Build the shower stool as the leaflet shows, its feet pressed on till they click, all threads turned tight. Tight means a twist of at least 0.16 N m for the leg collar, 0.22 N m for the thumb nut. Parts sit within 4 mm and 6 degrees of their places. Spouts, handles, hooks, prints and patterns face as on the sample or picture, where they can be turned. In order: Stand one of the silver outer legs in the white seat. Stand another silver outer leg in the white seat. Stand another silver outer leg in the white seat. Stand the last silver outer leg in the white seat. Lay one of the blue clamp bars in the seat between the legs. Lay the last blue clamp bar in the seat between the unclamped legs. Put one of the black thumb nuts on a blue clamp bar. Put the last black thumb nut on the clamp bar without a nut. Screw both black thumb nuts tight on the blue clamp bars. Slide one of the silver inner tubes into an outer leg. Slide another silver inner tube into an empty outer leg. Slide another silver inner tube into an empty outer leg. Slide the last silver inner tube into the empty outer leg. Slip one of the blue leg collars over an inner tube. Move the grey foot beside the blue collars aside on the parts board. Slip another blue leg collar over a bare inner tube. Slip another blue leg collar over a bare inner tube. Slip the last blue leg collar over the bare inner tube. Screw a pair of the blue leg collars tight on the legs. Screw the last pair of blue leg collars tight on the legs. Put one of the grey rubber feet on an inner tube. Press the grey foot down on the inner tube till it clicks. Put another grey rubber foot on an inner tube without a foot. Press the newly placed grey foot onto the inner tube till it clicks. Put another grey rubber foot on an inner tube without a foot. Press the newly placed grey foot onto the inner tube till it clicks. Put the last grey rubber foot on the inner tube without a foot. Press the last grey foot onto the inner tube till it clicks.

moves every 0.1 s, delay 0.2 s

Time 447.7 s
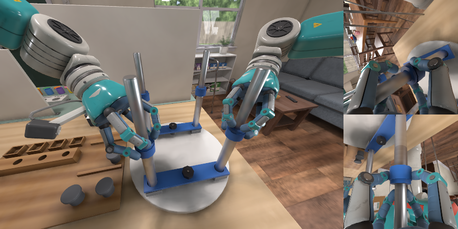C536 R535542294454566440527446420033t500468622i532500622m500514617r485500617e620491287 L490542285567566465426553458032t500531622i514500616m500486616r467500622e409455281 E492536

R499497499500510501500 L500498499500507500500
hold
hold
hold
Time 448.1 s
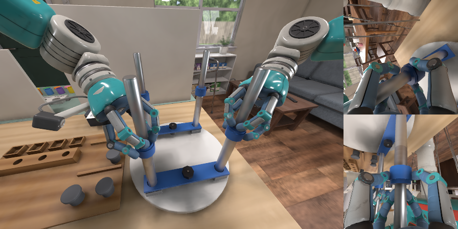C536 R535542295441566452509447416030t500468623i532500622m500511616r488500616e626490282 L490542284562566457421553469028t500530623i511500617m500488616r466500622e412455283 E492536

R500498499500508500500
R499498499500515500500
R499498499500518500500
R500498499501517500500
